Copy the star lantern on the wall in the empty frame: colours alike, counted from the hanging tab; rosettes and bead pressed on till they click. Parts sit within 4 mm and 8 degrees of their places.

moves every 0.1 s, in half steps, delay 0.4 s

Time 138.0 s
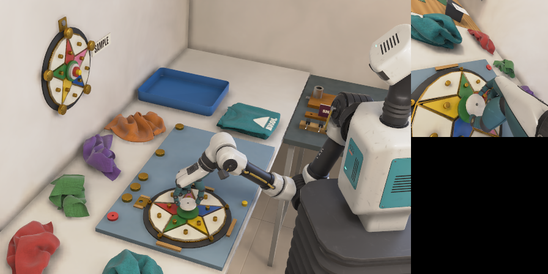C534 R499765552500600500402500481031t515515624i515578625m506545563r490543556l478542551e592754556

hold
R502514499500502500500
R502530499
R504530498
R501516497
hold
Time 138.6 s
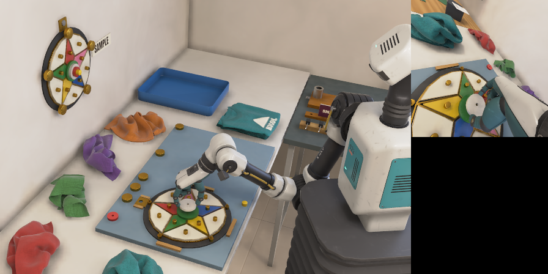C534 R499766552500600500402500481031t515515624i515578625m506545563r490543556l478542551e593755556

hold
R502500499
hold
hold
hold
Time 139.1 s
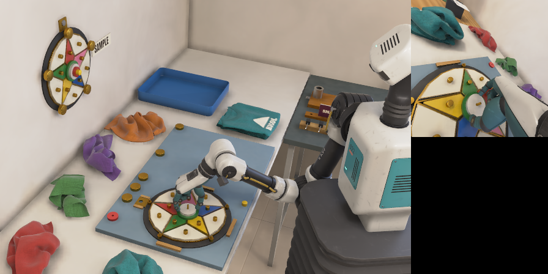C534 R499771552500600500402500482031t515515624i515577625m506545563r490543556l478542551e595755556

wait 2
R501498497t499508499i500493499
Rt499504500i500497500
R502496499t500499500i500501500
R502494499t501497500i501502500
Rt501495500i501504500
R501492497t500494500i500506500m500499504r500498502l500499502
R501486497t500496500m500498507r500499504l500499503
R501480497m500498508r500499503
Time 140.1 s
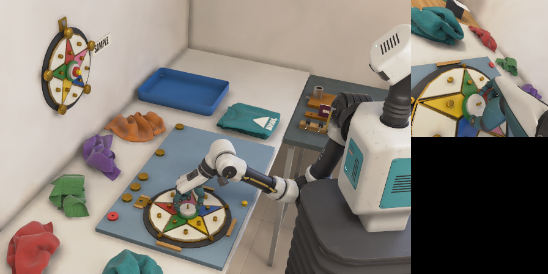C534 R499771552500600500402500482032t515515624i515578625m506545563r490543556l478542551e595755556

R499468498m500500506r500499506l501497503
R500458500m500500504l501498503
R500456500r500500504l501499503
R499464498t500501500r500500502
R499478498m500500501r500500502l500500502
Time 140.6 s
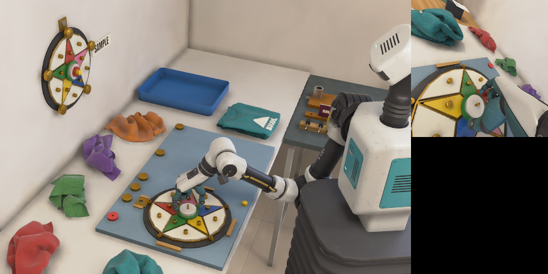C534 R499769552500600500402500482041t515508624i515585625m506543570r490541560l478541554e594755556

hold
hold
Rl500501501
hold
Rt500499500i500501500
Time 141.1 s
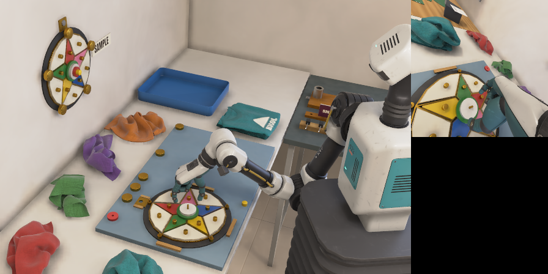C534 R499761552500600500402500482041t515509624i515585625m506543574r490540565l479539558e590754556

Rt500495501i500506501
Rt500488501i500513500
Rt500483500i500517499
Rt500485498i500513498
Ri500507498
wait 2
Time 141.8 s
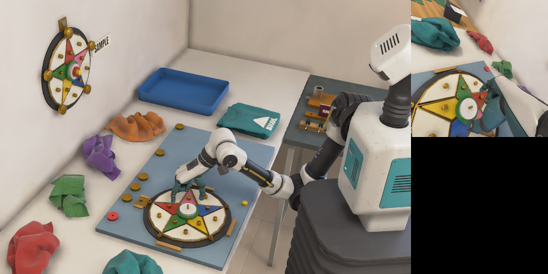C534 R499761552500600500402500482054t515500625i515595626m506543574r490540566l478539560e590754556

hold
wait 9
R496488497t500510501i500495500
R487476496t500516500i500489500
R462468495500502500500t500515498
R438470493500504500500t500512492i500495498
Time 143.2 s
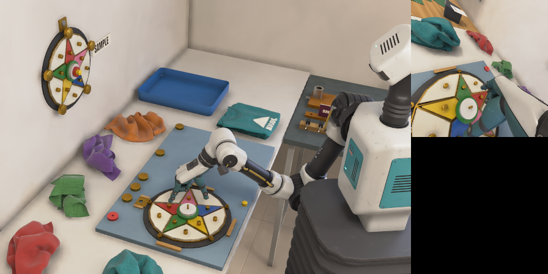C534 R499761552500600500402500482069t515488623i515601625m506543574r490540566l478539560e590754556

R408476491500504500500t501513484i500492488
R388484487500506500500i500489482
R377494488501506502500t500504492i501491485
R376504489501506502500t499502498i500502502
R377514488501506502500t500505498i500499504m500500498r500500498l501500498
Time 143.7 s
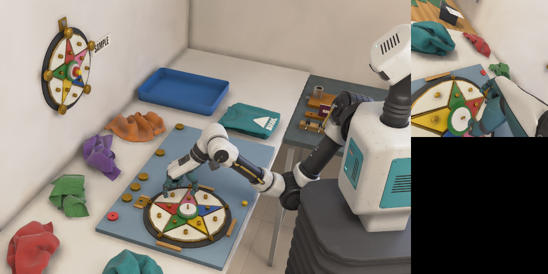C534 R490756551500600500401500484043t516509619i515589625m506543574r490540566l478539560e582751554

R382524488501506502500t499500500i500499498m500501500r499500500l501500500
R396534490501506502500t500501501i501495494m500500499r500500499l500500499
R409542492502506504500t500502500i501495495m500500497r500500497l500500497
R424550491t500499499i500501498m500500501r500500501l500500501
R443560493500504504500
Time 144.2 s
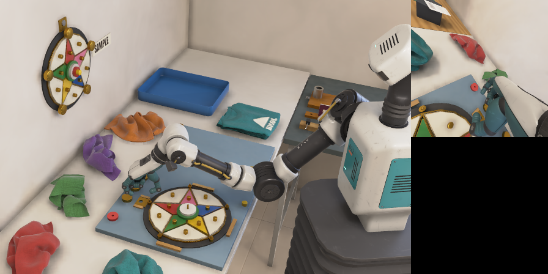C534 R461757548501600500401501488028t516518607i516579614m506543573r490540565l479539559e560738548

R464560496r500500502l500500502
R483550497
R495530498
hold
hold
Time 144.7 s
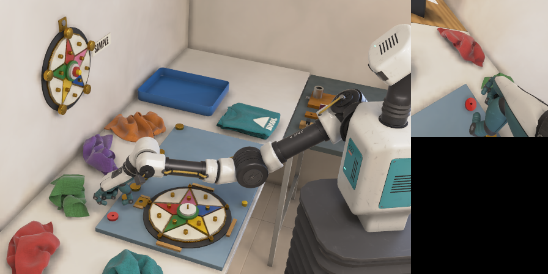C534 R441769547501600500400501492029t516517607i516577608m506544574r490540566l479539560e545723545

R504498498
hold
R504498498
R504510498
R504524498502500499500
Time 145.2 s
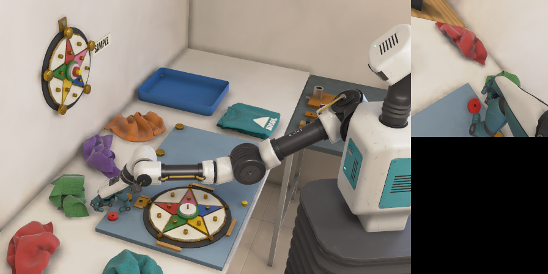C534 R439775546500600500400500492029t516516607i516578608m506544574r490540566l478539559e543719544

R504526498
R504518498
R504510498
hold
R502498499
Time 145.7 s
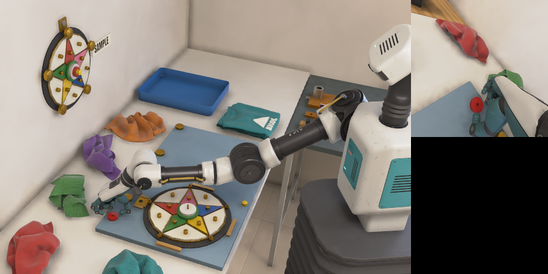C534 R439779546500600500400500492029t516516607i516578608m506544574r490540566l478539559e543719544

hold
hold
hold
hold
hold
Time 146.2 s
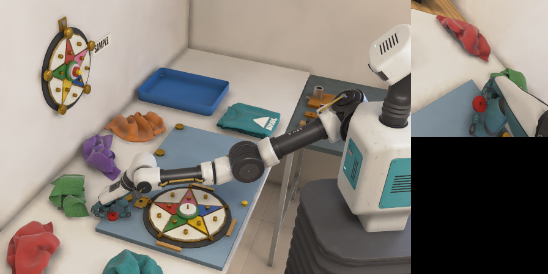C534 R439781546500600501400500492029t516516607i516577607m506544574r490540566l478539559e542717544

R506498499
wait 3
Rt501505500i501495501
hold
Ri501495500
Rt500503500i500495500
Ri500495500
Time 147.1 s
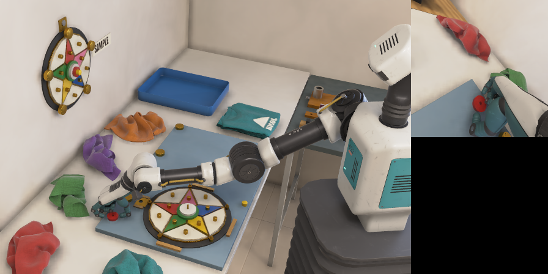C534 R439781546500600501400500492029t516517607i516578607m506544574r490540566l478539559e542718544

Ri500495500
Rt500501500i500495500
Rt501503500i501495500
Rt500500499i500499499
Rt500502499i500497499m500500498r500500499l501500499
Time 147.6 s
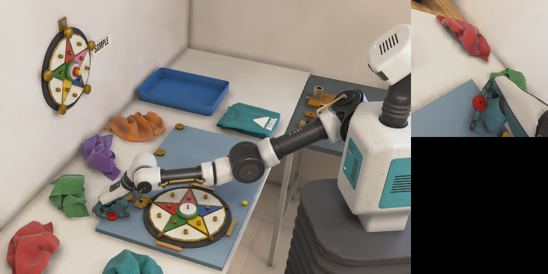C534 R439781547500600501400500492020t516522607i517572608m506544574r490540566l478539559e542718544

Rt500505498i501495498m500500497r500500497l501500497
Rm500500497
R504492498t501506498i501493498m500500497r500500497l501500497
R506484499m500500497r500500497
R509470500m500500497l500500498
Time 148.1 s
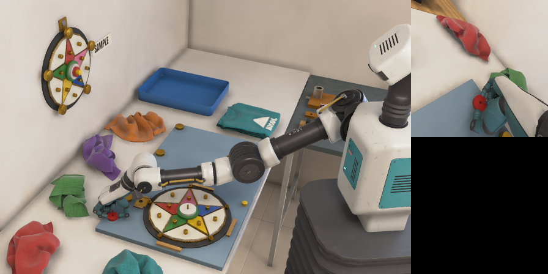C534 R440781547500600501400500492019t517523606i517569607m506544574r490540566l479539559e542718544

R518452500m500500497r500500497l500500498
R532442502t499505499m500500497l500500498
R551442503500498500500m500500497r500501497l500501498
R565444505499496498500
R581450506499494498500m500500497l500501498
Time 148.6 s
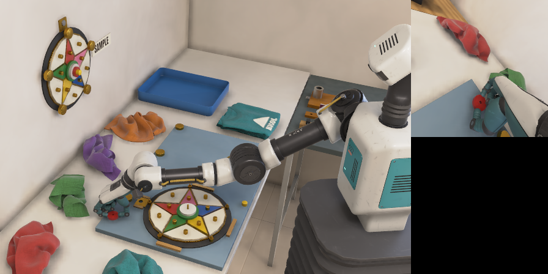C534 R440779547500600501400500492017t518524606i517569607m506544569r490540561l479539555e543720544

R595456506m500501498r500501499
R606468507500494500500
R607474508500494500500
R610484509499494498500r499501499l500501499
R610490509499494498500
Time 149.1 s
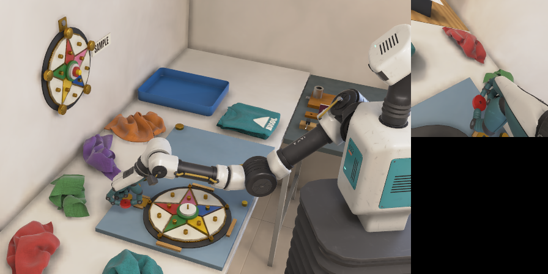C534 R452767548500600500400500490017t517524606i517569608m506544564r490541558l478541552e554733546

R612500508499494498500
R607506508499494498500
R596516508501494497500
R577522506
R550524502
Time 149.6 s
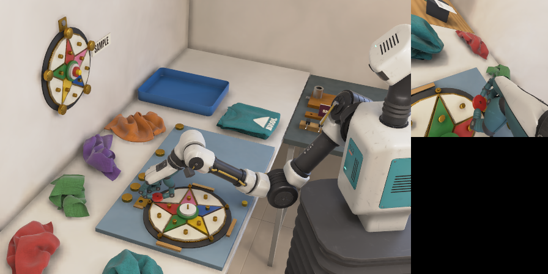C534 R478762550499600500401499486017t517524606i517569608m506545563r490542556l478542551e573747551

R530522501
R511514499
hold
R501498497500498500500
hold
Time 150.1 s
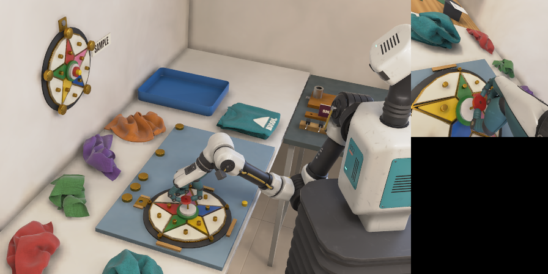C534 R498766552500600500402500482017t517524606i517569608m506545563r490542556l478542550e592754556

hold
R502502499
R502504499498500501500
R501506497
R501502497
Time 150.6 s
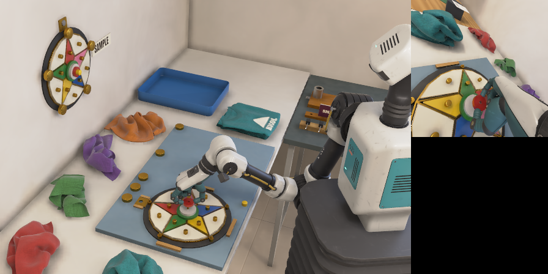C534 R500768552500600500402500481017t517524606i517569608m506545563r490542556l478542550e594755557

R501502497
R502502499
R502502499
R502504499
hold
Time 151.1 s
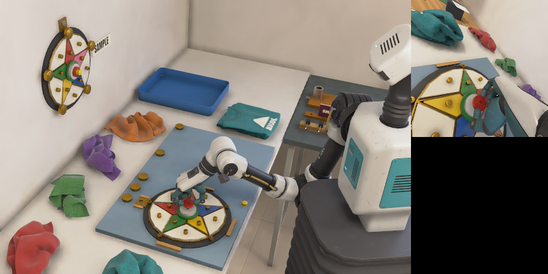C534 R500769552500600499402500481017t517524606i517569608m506545563r490542556l478542550e595755557

hold
hold
hold
R504506498
R504516498503502501500
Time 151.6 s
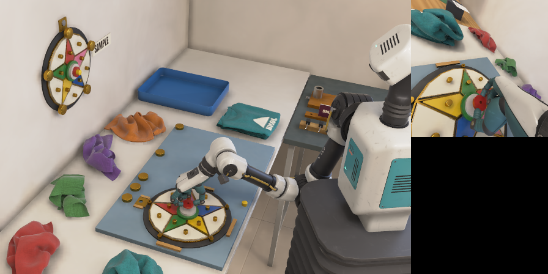C534 R500770552500600499402500481017t517525606i517569608m506545563r490542556l478542550e595755557

R504518498
R504512498
hold
hold
hold
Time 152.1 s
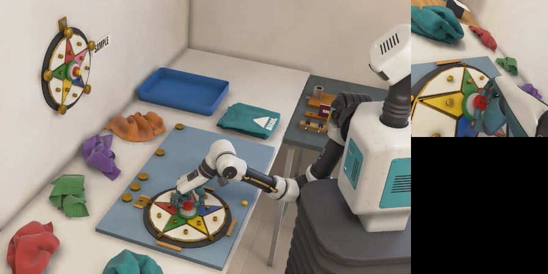C534 R500772552500600500402500482017t517525606i517569608m506545563r490542556l478542550e596755557

Rt500502500i501496499
R502496499t499500500i500499500
Rt500498500i500502500
R502494499t499495501i499504500
Rt499493500i499506500m500499503r500499502l500499501
R501492497t499495500i499506500m500499506r501497503l501498505
R501486497i500503500m500500506r500499506l500499504
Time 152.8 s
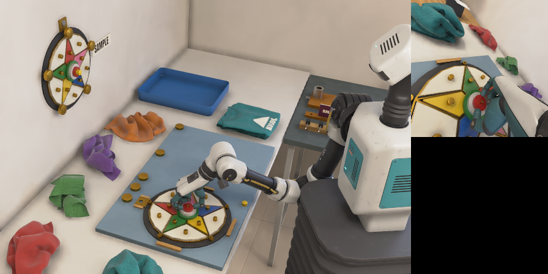C534 R500773552499600500402500482018t517524607i517569608m506545563r490542556l478542550e597755556

R501476497m500500506r500500504l501498504
R501458497m500500505r500499503l501499504
R501444497r500500502l501499504
R499444498m500500502r500500502
R501456497r500500502
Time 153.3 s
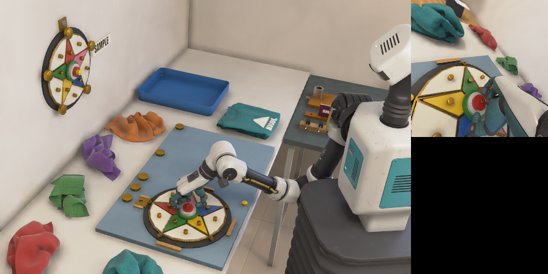C534 R500772552500600500402500482028t516517607i516577608m506544568r490540560l478540554e596755556

R502474499r500500502l500500501
hold
hold
hold
Rr500500501
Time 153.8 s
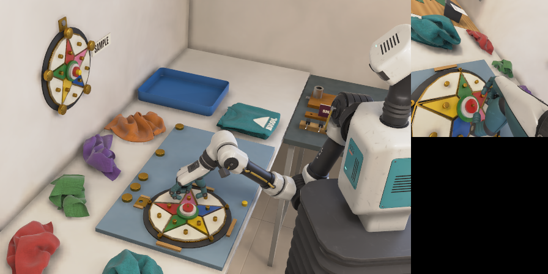C534 R500762552499600500402500482028t515517607i516576608m506544574r490540564l479539559e591754556

hold
R499498498
R498498496
hold
R501496497
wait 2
R501498497
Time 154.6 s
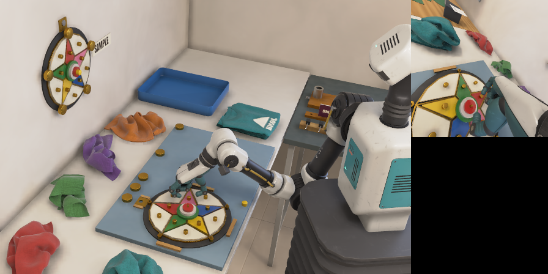C534 R499761552500600500402500482028t515517607i516576608m506544574r490540566l479539560e591754556

R501500497e504494504
Re511482504
Re517472503
R504496498e518468504
Re515472504
R502496499
hold
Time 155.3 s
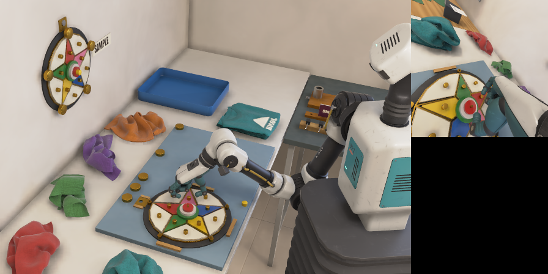C534 R499761552500600500402500482028t515517607i516576608m506544574r490540566l479539560e591753556

hold
hold
R501496497
hold
Rt501502500i500497500
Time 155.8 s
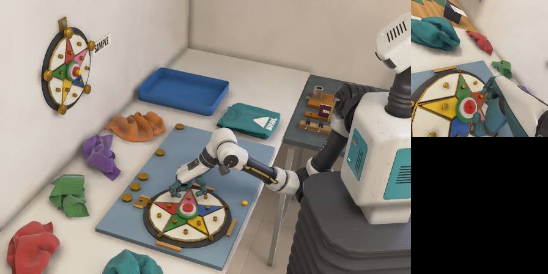C534 R499761552500600500402500482028t515517607i516576608m506544574r490540566l479539560e594748556

R507488496500498500500t501506500i500495500
R512478494i500495500
R536470486500496500500i501496500
R561468478500494500500
R596474481500490500500
R622482488499486498500t500496500
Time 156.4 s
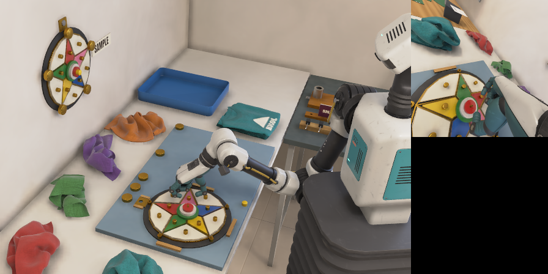C534 R500761552500600500402500482024t516519607i516574608m506544574r490540566l479539560e594748556

R630496508499484498500t500500499i500496499m500500499r500501499l500500499
R618508530502484499500t500499500i500499500m500500501r500501500l501500500
R600518543502486499500t500503499i500498499m500500499r500500499
R574522544499490498500t501502500i500502500m500500501r500500501l500500501
R550524537499492498500
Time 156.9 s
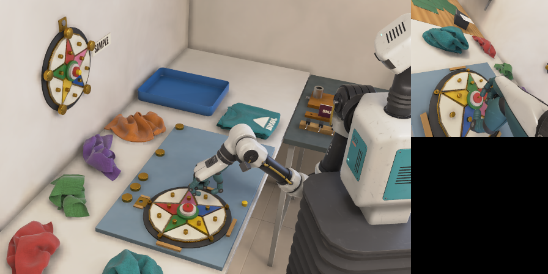C534 R516755549499600500403499476019t516523607i517570608m506544574r490540566l479539560e606750554

R535526534499494498500e549380668
R533526535499494498500e529356664
R533532535e510340654
R532550537500494500500e500360616
R525560532e506416560
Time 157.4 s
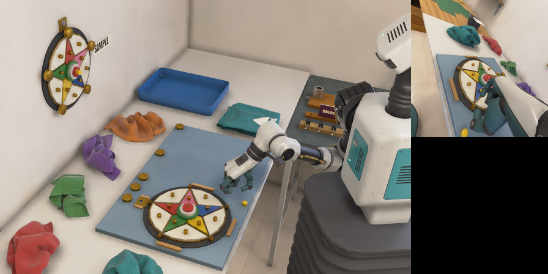C534 R538759559499600501406500466017t517524606i517569607m506544574r490540566l479539560e632738590

R513552521500496500500e518484504
R504534507
R499516498
hold
R496500497500500500500
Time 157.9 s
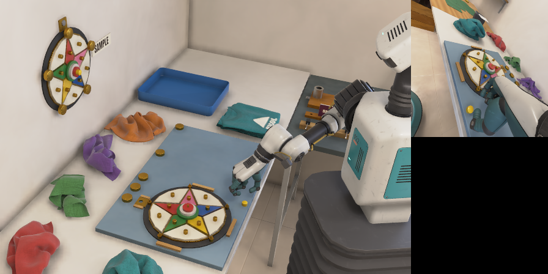C534 R546769568500600500408500462017t517524606i517569607m506544574r490540567l478539560e636709619

hold
hold
hold
hold
R497498495
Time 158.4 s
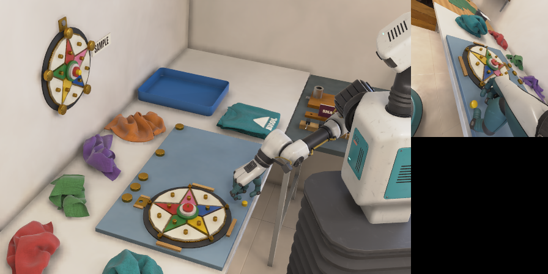C534 R547774569500600500408500461017t517524606i517569607m506544574r490540567l478539560e639712615

hold
hold
hold
R496516496
R495530494
R496532493
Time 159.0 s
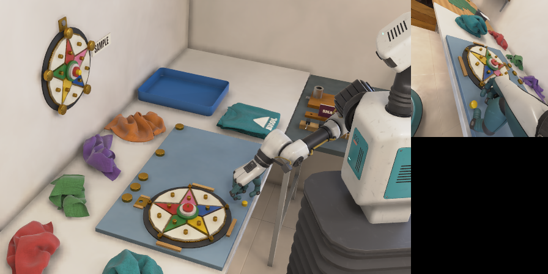C534 R547774569500600500408500461017t517524606i517569607m506544574r490540567l478539560e639713615

R499520494
R499510498
R497504499
hold
R498500496
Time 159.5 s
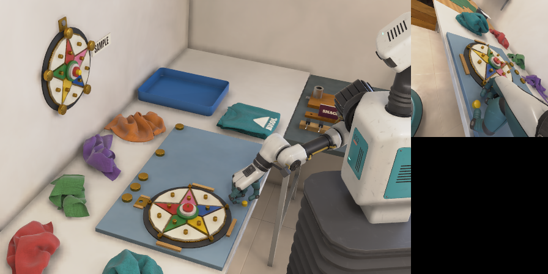C534 R546778569500600500408500461017t517524606i517569607m506544574r490540567l478539560e642720607

hold
hold
hold
Rt500505500i500496500
hold
